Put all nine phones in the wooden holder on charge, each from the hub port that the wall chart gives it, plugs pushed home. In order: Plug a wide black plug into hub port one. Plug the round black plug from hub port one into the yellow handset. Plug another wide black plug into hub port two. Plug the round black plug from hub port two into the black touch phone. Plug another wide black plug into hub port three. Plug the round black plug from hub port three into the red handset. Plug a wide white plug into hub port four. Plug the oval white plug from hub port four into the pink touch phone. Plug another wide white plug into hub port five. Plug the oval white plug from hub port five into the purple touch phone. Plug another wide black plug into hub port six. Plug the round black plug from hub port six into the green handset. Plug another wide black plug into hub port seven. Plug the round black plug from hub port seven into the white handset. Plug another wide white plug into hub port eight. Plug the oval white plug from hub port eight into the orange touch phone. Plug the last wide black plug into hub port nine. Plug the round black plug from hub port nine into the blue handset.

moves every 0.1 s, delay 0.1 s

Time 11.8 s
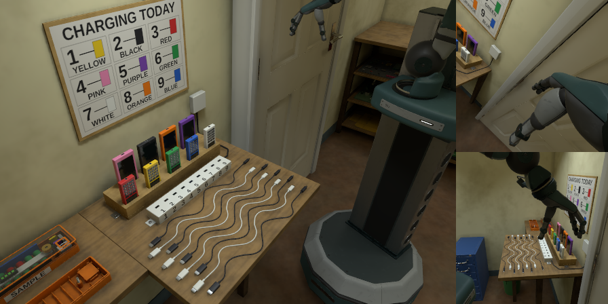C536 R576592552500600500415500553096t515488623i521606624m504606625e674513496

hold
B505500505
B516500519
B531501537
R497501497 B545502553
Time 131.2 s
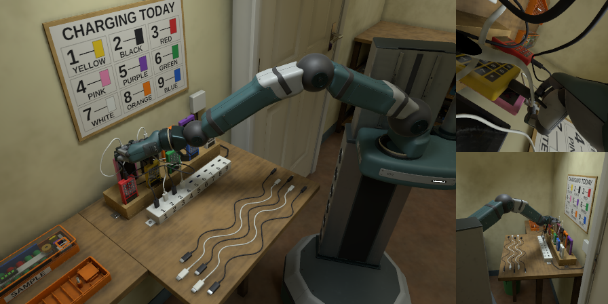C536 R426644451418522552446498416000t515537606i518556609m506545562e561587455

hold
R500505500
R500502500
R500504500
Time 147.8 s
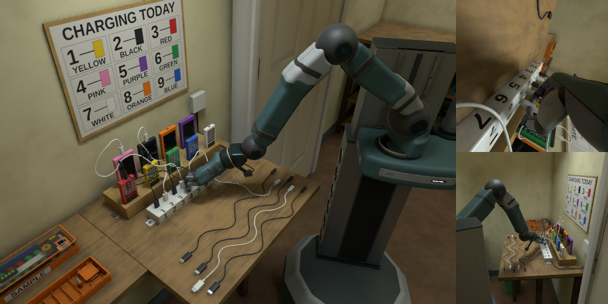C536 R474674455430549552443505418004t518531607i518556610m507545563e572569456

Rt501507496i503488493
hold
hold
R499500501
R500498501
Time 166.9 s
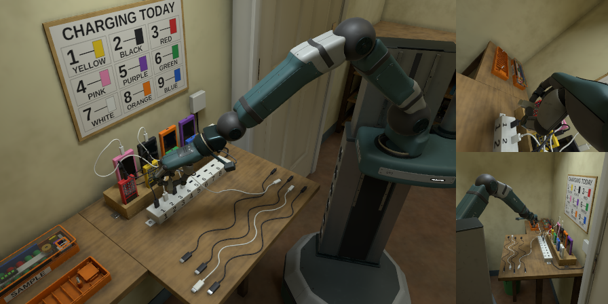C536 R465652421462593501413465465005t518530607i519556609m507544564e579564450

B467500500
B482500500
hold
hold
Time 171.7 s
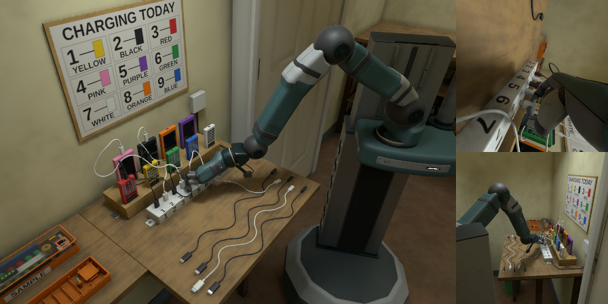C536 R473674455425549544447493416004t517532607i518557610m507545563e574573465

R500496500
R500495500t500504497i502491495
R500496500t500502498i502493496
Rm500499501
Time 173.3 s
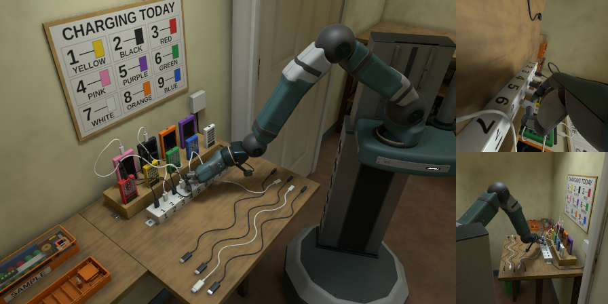C536 R474675455427552544446494416004t518532608i518557610m507544564e574572466

Rt499503497i502491495m500501500
Rt500504497
Rt500505497i502490494
Rt500506496i502489494m500500499
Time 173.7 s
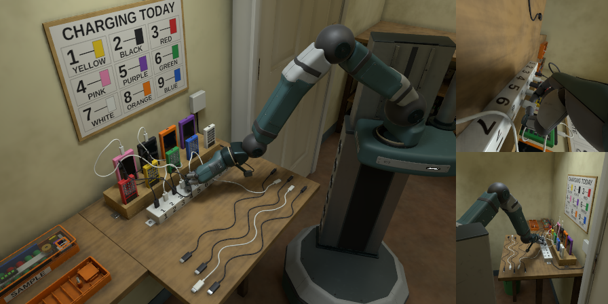C536 R474675455427552544446494416004t518532607i519557610m507545564e574572466

Rt500509495i502486492
Rt501515491i504481487m500499500
Rt502519488i504478483
R501505501
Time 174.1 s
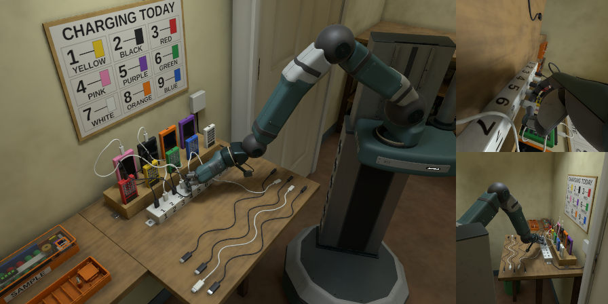C536 R473675455427553544446494416004t517532607i520557610m507545563e574572466

R501508501t503520488i504476482
R501511500m500501499
R501513501
R501512501
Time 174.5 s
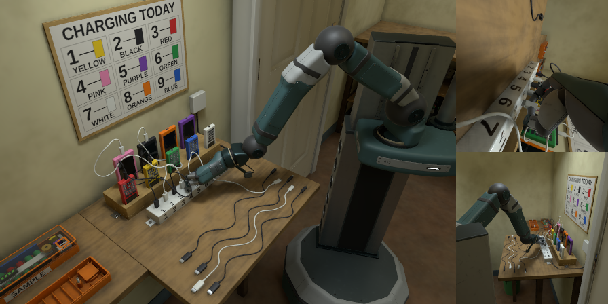C536 R474676455426552543446493416003t514533607i518558611m507545563e573573465

R501511502
hold
hold
R502509502
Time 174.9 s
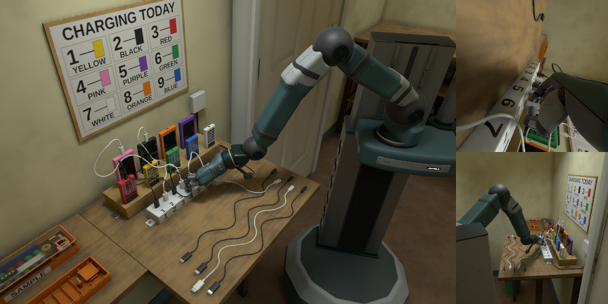C536 R474677455426552544446493416003t514534606i518558611m507545562e573574465

R502510502
R501511502
R501512502
R501509502
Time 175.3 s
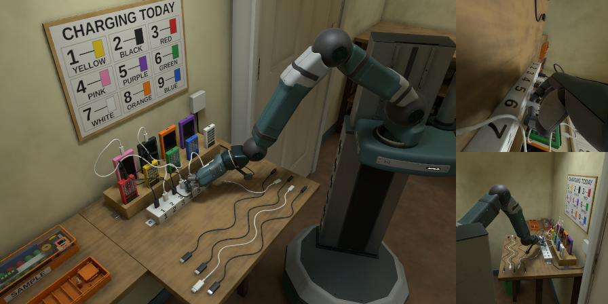C536 R474678455427552544445493416003t514534607i518558611m507545562e572575465

R502510502
hold
hold
R501506502t503510495i503486492
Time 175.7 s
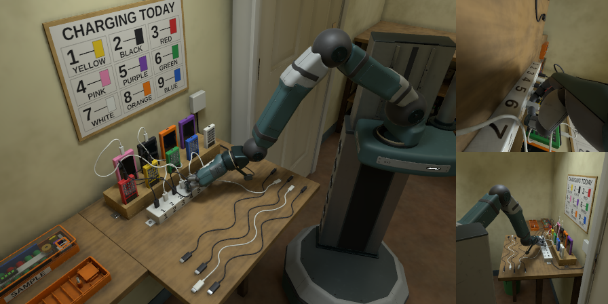C536 R474678455426552543446493416003t514534606i518558611m507545562e572575465

R501503502t501500500i500499500
R501502502t500498500i500502500
Rt500495502i500504500
Rt500492500i499510498m500499503
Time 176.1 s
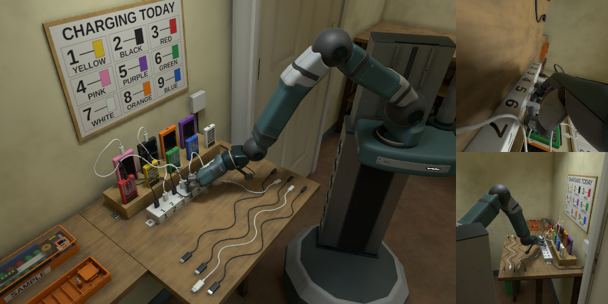C536 R474678455427553544445494416005t514533606i518560611m507545562e573574465

R500501501500500500500t502494500i500509497m500499506
Rt503499499i500507497
Ri500502498m500500506
R502499499t502501499i500498499m500499507
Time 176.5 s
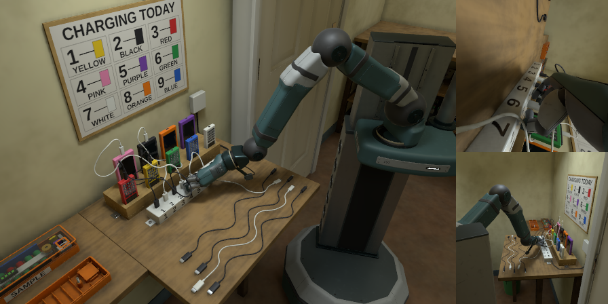C536 R474679455427553544445494417015t516527607i518569608m507544568e572575466

R512492492500498500500t501502499i500495499m500499504
R523486485501496499500i500499500m500500503
R532484493507495493500t500504499i500498499m500500499
R536488507514494486500t500499501i500500501m500500501
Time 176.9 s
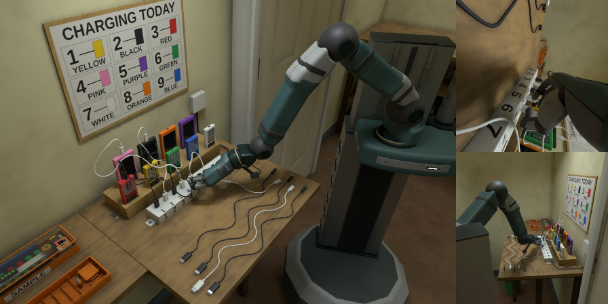C536 R481675452426553542448496414011t517529606i518566607m507543573e576571464

R535493519518493482500t500498501i500500501
R531498526519493480500
R529501530519492478500
R530501531518491477500
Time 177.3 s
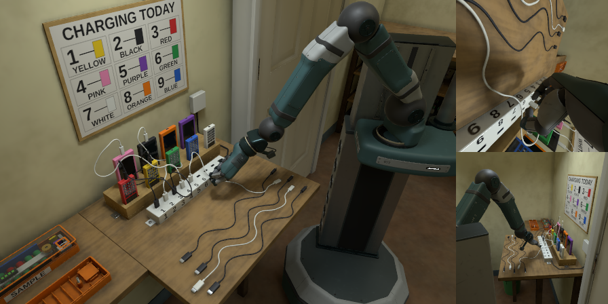C536 R495673460436559549461530413012t517528606i518566608m507543574e586559467

R530500532516490476500
R530500532514489475500
R530501533513489475500
R531500534510488474500
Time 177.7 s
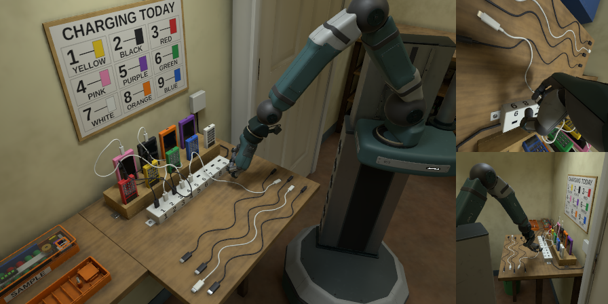C536 R509674472449566555489558419012t517528607i518566608m507543574e593554472

R531500535508488474500
R531500536506488473500
R531501536503488472500
R532501536500488472500
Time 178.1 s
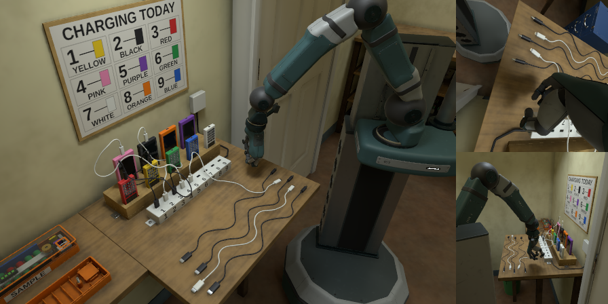C536 R523674486465576555526564428012t517528607i518566608m507543574e593553476

R532501536497488473500
R532500535494489473500
R532500535491490473500
R530501533489492474500
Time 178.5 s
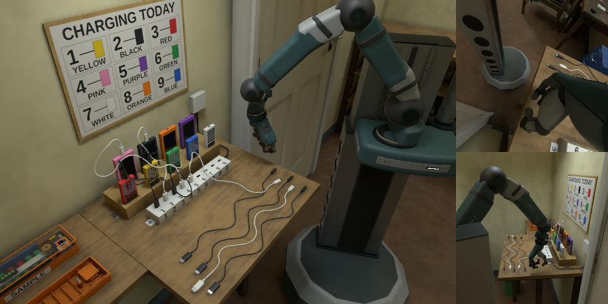C536 R537675501488588546560543433012t517528607i518566608m507543574e589557483

R527501530487494477500
R523501525487496481500
R518501519489498486500
R513501513492499490500
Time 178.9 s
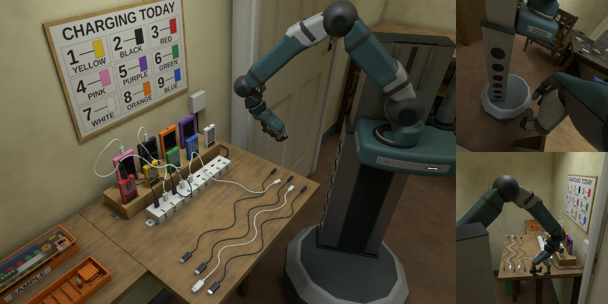C536 R549675513513595529574510434012t517528607i518566608m507543574e583564494

R507501506496500494500
hold
hold
hold
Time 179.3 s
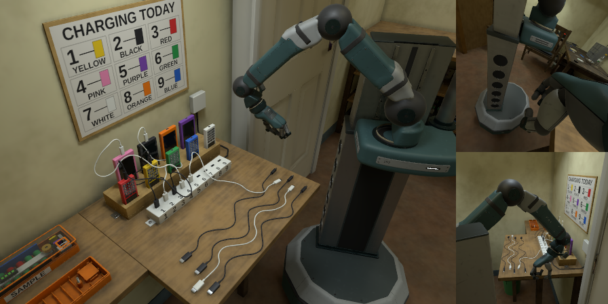C536 R552676515519595524575501434012t517528607i518566608m507543574e581567498

hold
B507500500
B519500500
B533500500
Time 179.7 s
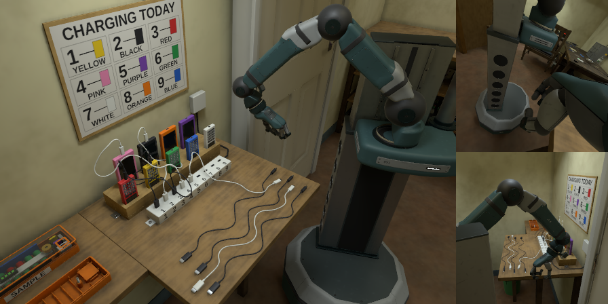C536 R552676514519595524575501434012t517528607i518566608m507543574e581567497

B545500500
B554500499
B560500499
B564500499
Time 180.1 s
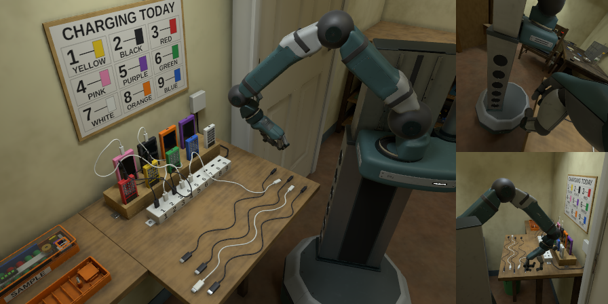C536 R547676495519595524575501433012t517528607i518566608m507543574e577567480

B564500499
B560500499
B554500500
B545500500
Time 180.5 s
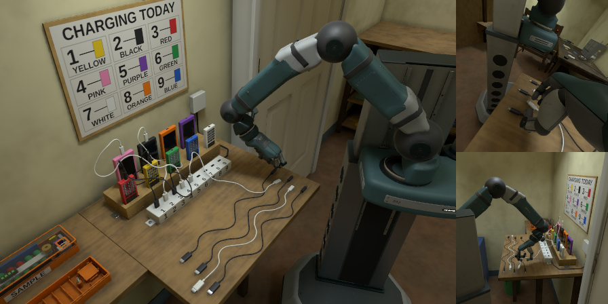C536 R541676469519595524575502433012t517528607i518566608m507543574e571567454

B533500500
B519500500
hold
hold
